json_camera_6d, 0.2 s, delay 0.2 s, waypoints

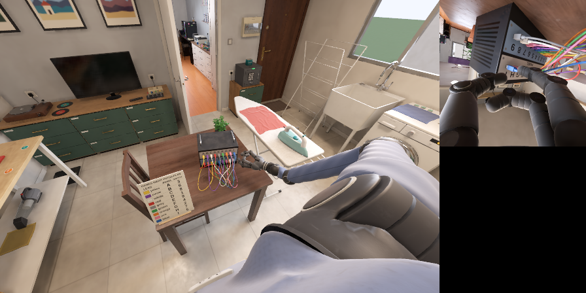R 154 74 1132, -78 -29 55, -57 70 -43, 0, tips 0 -22 169, 15 19 178, -15 -25 119. Base. Camera 1738, 0 -72 -69
{"arm": {"position": [0.154, 0.074, 1.132], "rotation": [0.261, 0.650, 0.714, -0.565, 0.702, -0.433], "gripper": 0.000, "thumb": [0.000, -0.022, 0.169], "index": [0.015, 0.019, 0.178], "middle": [-0.015, -0.025, 0.119]}, "base": [0.000, 0.000, 0.000]}

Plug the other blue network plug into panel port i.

{"arm": {"position": [0.160, 0.081, 1.119], "rotation": [0.029, 0.891, 0.454, -0.640, 0.365, -0.676], "gripper": 0.000, "thumb": [0.000, -0.022, 0.169], "index": [0.015, 0.019, 0.178], "middle": [-0.015, -0.025, 0.119]}, "base": [0.000, 0.000, 0.000]}
